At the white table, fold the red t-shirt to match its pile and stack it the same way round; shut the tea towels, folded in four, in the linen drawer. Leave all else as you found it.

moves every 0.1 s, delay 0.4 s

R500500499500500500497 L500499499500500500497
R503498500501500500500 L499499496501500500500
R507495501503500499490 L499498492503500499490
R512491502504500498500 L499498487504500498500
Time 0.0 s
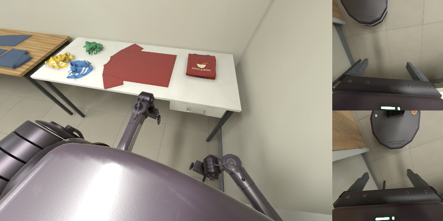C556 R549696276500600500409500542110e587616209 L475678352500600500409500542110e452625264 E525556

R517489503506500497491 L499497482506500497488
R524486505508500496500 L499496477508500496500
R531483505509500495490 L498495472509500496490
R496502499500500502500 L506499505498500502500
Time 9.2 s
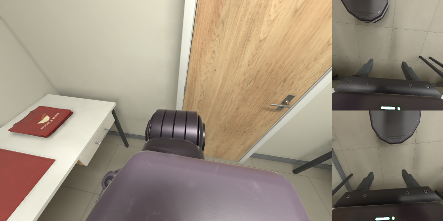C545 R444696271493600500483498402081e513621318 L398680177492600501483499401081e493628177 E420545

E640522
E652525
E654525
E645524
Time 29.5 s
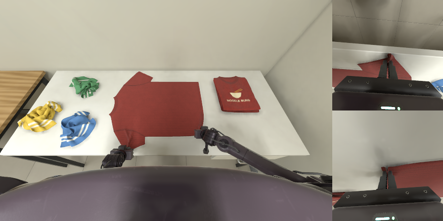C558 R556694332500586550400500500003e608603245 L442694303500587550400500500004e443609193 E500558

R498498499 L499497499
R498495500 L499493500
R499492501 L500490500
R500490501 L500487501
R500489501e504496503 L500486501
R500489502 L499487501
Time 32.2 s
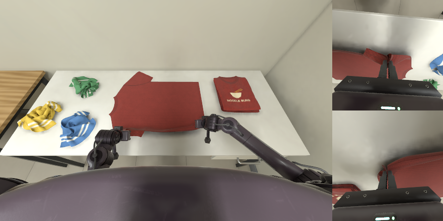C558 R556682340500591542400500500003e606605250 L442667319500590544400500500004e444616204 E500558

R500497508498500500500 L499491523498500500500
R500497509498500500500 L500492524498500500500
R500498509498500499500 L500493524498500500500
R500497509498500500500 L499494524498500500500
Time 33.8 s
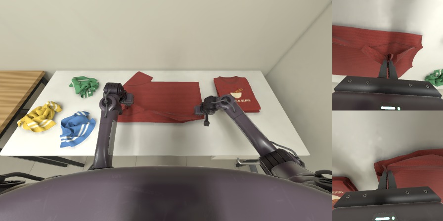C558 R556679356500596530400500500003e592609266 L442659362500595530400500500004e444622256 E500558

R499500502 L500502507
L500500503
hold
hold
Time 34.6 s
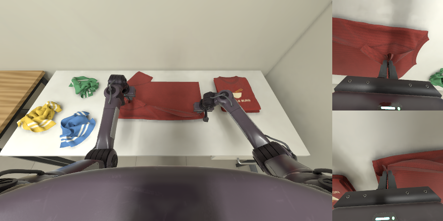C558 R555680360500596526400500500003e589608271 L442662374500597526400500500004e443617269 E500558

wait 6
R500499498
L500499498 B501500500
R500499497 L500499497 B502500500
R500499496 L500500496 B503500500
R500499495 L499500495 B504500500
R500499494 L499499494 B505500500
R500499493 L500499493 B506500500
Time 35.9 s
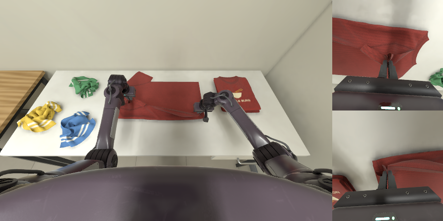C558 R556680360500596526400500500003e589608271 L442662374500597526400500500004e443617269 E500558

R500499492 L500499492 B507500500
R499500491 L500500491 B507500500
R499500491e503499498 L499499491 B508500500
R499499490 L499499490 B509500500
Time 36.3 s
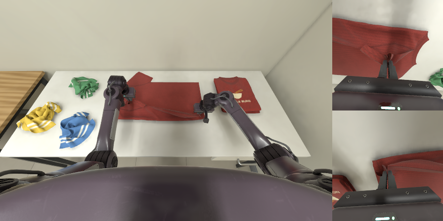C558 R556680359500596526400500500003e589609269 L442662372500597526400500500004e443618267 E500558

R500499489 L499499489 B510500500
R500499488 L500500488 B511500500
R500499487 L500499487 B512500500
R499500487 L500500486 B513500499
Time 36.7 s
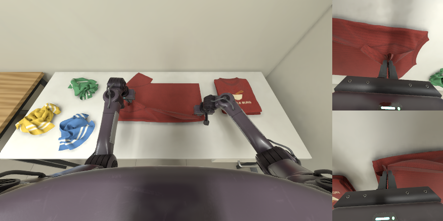C558 R555680355500596526400500500003e591609267 L442662369500597526400500500004e443619264 E500558

R499499487 L499500486 B513500499
R500499485 L499499486 B513500500
R500499485 L499499485 B514500500
R499499484 L499499484 B515500500
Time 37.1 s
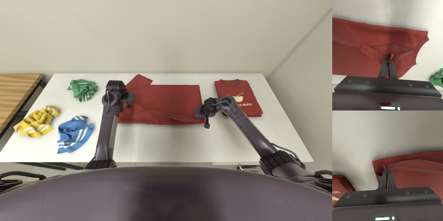C558 R555680350500596526400500500003e593609263 L442662364500596526400500500004e443621260 E500558

R499499484 L499500484 B515500500
R500500484 L499500483 B516500500
R500500483 L499499483 B516500500
R499499483 L500499483 B516500500
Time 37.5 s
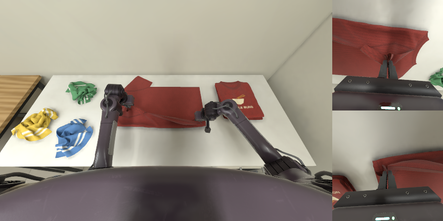C558 R555680345500596526400500500003e595610259 L442662358500596526400500500004e444622254 E500558

R499499482 L500500482 B516499500
R499499482 L499500481 B517499500
R500500483 L499500482 B517500500
R500500483 L499500483 B517500499
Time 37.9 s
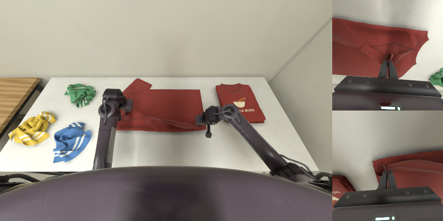C558 R555680338500596526400500500003e598610254 L442662351500596526400500500004e444623247 E500558

R499499482 L499500483 B517500499
R500499482 L499499482 B517500500
R500499482e508494493 L500499482 B517500500
R499500482 L499500482 B517500500
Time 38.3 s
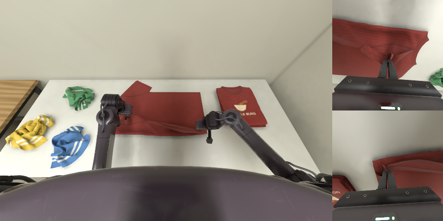C558 R555680331500596526400500500003e600609248 L441662344500596526400500500004e444624240 E500558

R499500483 L499500483 B517500500
R499500483 L499499483 B516500500
R499499483 L500499483 B516500500
R500499483 L500500483 B515500500
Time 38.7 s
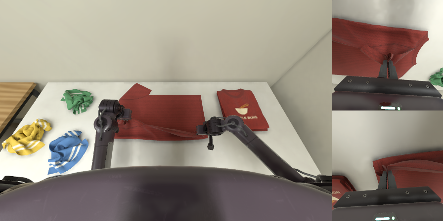C558 R555680323500596526400500500003e604606243 L441662337500596526400500500004e445624233 E500558

R500499484 L499500484 B515500500
R499500485 L499500484 B515500499
R499499486 L499500485 B515500499
R499500486 L499500486 B514500500
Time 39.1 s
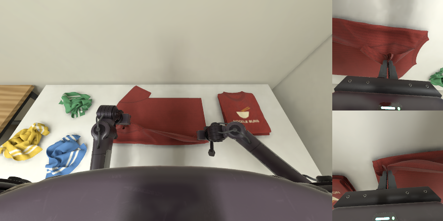C558 R555680316500596526400500500003e608604239 L441662329500597526400500500004e446623225 E500558

R499500486 L499499486 B513500500
R499499486 L499499486 B512500500
R500499487 L499500487 B511500500
R500500488 L499499488 B511500500
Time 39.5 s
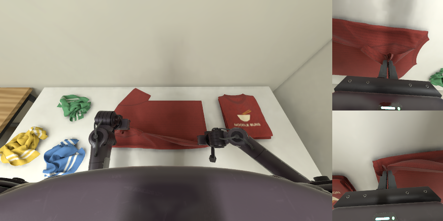C558 R555680310500596526400500500003e611601236 L441662323500596526400500500004e446621219 E500558

R499499489 L499500489 B510500500
R499499490 L499500491 B509500500
R499499491 L499500491 B508500500
R499500491 L499499491 B508500500
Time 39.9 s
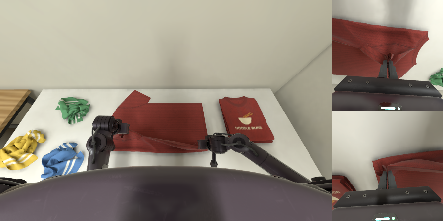C558 R555680304500597526400500500003e613598233 L441662317500597526400500500004e447619213 E500558

R500500492 L500499492 B507500500
R500499494 L500500494 B506500500
R499499495 L499500494 B505500500
R499500495 L499500495 B504500500
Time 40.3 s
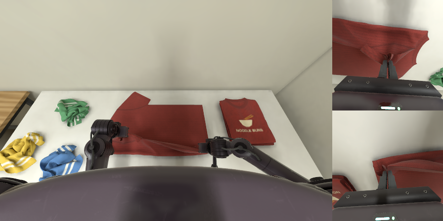C558 R555680300500596526400500500003e615595231 L441662313500597526400500500004e448618209 E500558

R500500496 L499499496 B503500500
R499499497 L499499497
R499499498
hold
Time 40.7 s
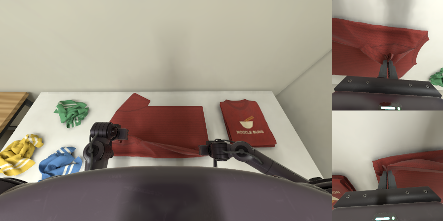C558 R555680297500597526400500500003e616593230 L441662311500597526400500500004e448617206 E500558

hold
hold
hold
hold
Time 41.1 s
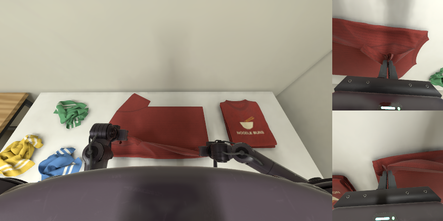C558 R555680296500596526400500500003e617593230 L441662310500597526400500500004e448616205 E500558

R499500501499500500500 L499501502499500500500
R499500502497500500500 L499502505498500500500
R500501505495500500500 L500503508496500500500
R500502506493500499500 L500505511494500500500
R500502508492500499500 L499506515493500500500
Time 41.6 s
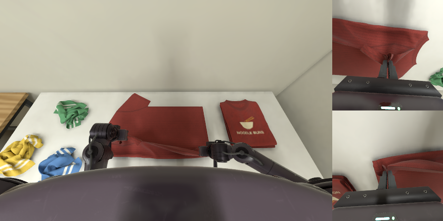C558 R555680297500597526400500500003e617593230 L441662310500597526400500500004e448616206 E500558

R499502508490500500500 L499508517492500500500
R499503507489500500500 L500508515492500500500
R499503506490500499500e482515528 L500505509495500500500
R500502503e493505520
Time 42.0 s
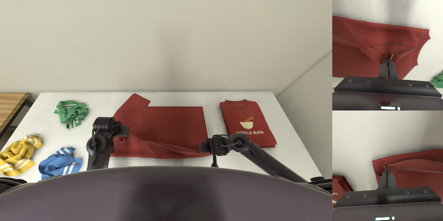C558 R555681299500598518400500500003e611599232 L441664315500598519400500500004e447619213 E500558

R500500499498499500500
hold
hold
hold
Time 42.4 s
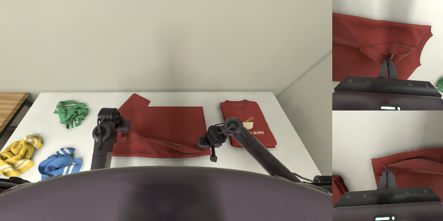C558 R555682302500600504400500500003e602609240 L441667320500600509400500500004e446623224 E500558

hold
hold
hold
hold
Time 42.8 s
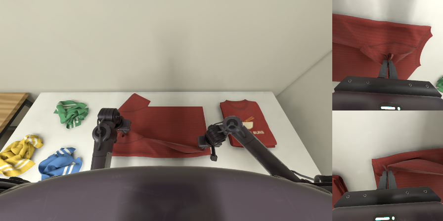C558 R555682303500600503400500499003e601609243 L441667320500600510400500500004e446623225 E500558

hold
hold
hold
Re496503498
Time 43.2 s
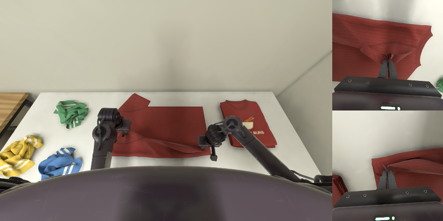C558 R555682302500600503400500499003e602609243 L441667320500600510400500500004e446623225 E500558

Re490507493
Re489508493
hold
hold
hold
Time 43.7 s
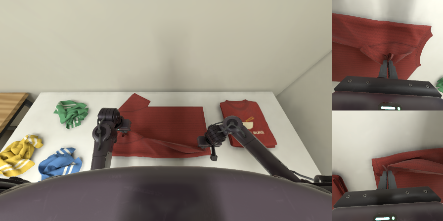C558 R555682302500600503400500499003e601609242 L441667320500600510400500500004e446623225 E500558

hold
hold
hold
hold
hold
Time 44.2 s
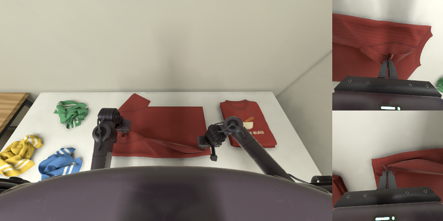C558 R555683302500600503400500499003e598611240 L441667320500600510400500500004e446623225 E500558

R497500501499500500500e510493517 L499502501
R498501501496500500500e520483534 L499505503499500500500
R501502502492500500500e519477543 L499508505
R501503503490500500500e512477546 L500511507499499500500
R500504503488500500500e506475551 L500514509499499500500
R500504502485501500500e499475553 L499517510499500499500
R501504503484501500500e492477549 L499518510499500499500
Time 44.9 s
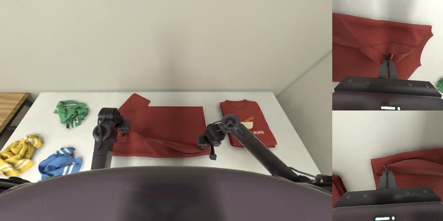C558 R554683303500600501400500499003e603607248 L441668321500600509400500500004e446623226 E500558

R500505504485500500500e485481544 L499518510498500500500
R500505503485500500500e479484541 L499517510495500500500
R499506503485500500500e474486538 L499518508492500500500
R499506503485500500500e468489536 L500518508491500500500
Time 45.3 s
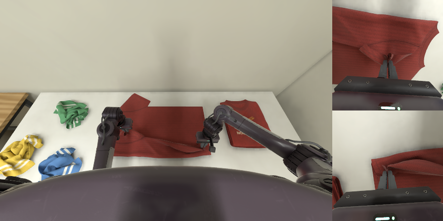C558 R555685304500598482400500500003e606597269 L441674325500600507400500499004e445624230 E500558

R500506502485499500500e462491533 L500518507491500500500
R500505502487500500500e460493528 L499515506491500500500
R500504501490500500500e461495522 L499512504493500500500
R500503500493500500500e466498516 L500509503495500500500
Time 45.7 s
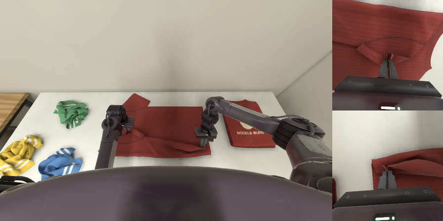C558 R555688306500592460400500501003e597589286 L441682329500600499400500499004e444624239 E500558

R500502500495500499500 L500506501497500500500
R500501500 L500502500
L500500500500500500500
hold
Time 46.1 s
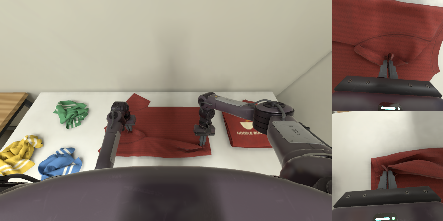C558 R555690307500582442400500500003e582586298 L441690332500599486400500499004e444623249 E500558

hold
hold
hold
hold
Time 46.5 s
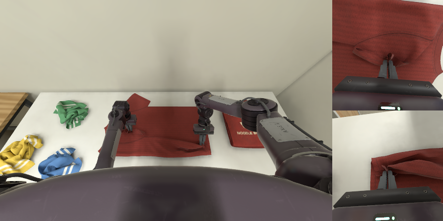C558 R555691308500579438400501500003e575586301 L441691333501599483400500499004e444623252 E500558

L500500500
hold
hold
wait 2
R500499498503500500500e508495501 L500498498
